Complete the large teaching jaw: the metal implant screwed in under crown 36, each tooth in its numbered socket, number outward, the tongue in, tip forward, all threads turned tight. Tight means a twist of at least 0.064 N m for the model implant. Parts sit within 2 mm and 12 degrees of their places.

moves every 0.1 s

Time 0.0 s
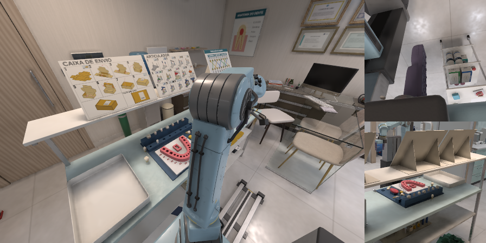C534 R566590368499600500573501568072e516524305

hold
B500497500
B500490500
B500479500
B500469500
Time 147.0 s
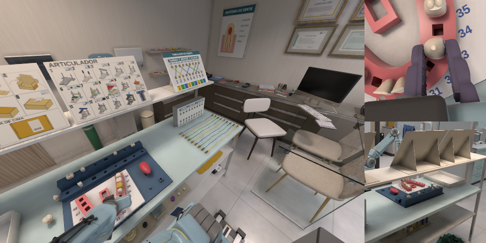C534 R420656317474573563592500539020e449557235

R500503500499503500500
R500503501498506500500
R500501501498509500500
R499500501499512500500
R500499501500511500500
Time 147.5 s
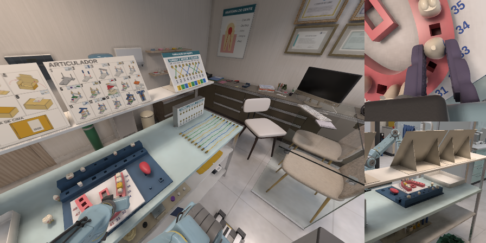C534 R420656317484574565597500524020e449559232

R500499501500508500500
R499499500
hold
hold
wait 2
R500502501
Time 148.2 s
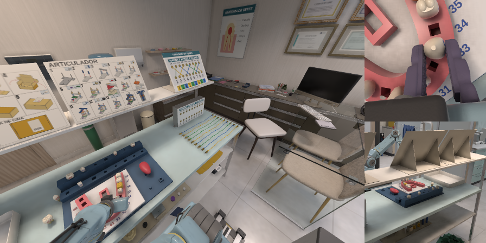C534 R420656317487574566598500519020e449561230

R501503501
R500505500
R500506500
R500500500
hold
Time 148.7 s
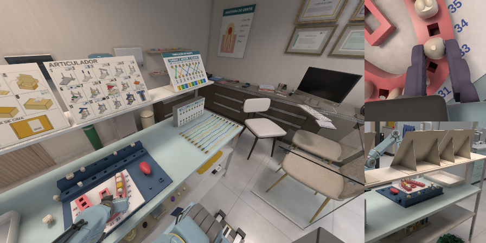C534 R420657317487574566598500519020e448562230

hold
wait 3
R500502500
R500503500
R500504500
R500504500500500500500
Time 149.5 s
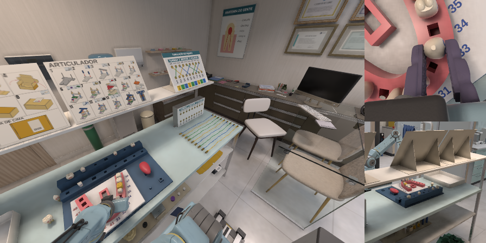C534 R420657318487574566598500519020e448562230

hold
hold
R500503501499503500500
R500502501499506500500
R500501501499510501500
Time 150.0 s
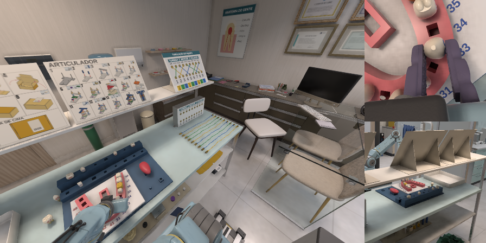C534 R420657318490574567599500515020e448563229

R500500501499512501500
R500498501500511500500
R500498501501508500500
hold
R500500500500501500500
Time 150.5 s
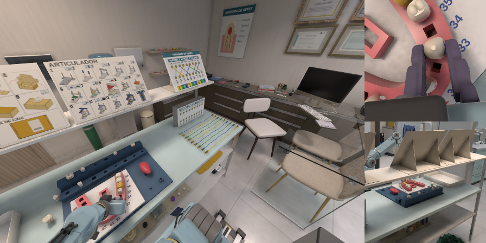C534 R420657318501574568600500498020e446568226

hold
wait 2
R500501500
R500503500
R500505500
R500506500
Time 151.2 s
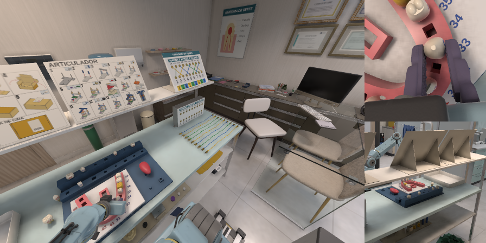C534 R420658318501574568600500498020e445569226

R500506500
R500504500
R500502500
R500502500
hold
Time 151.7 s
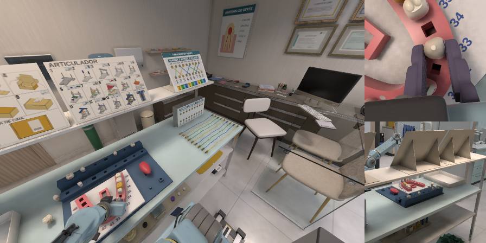C534 R420659318501573568600500498020e444570226

hold
hold
R500500500500500500500
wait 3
R500500500500500500510
R500500500500500500504
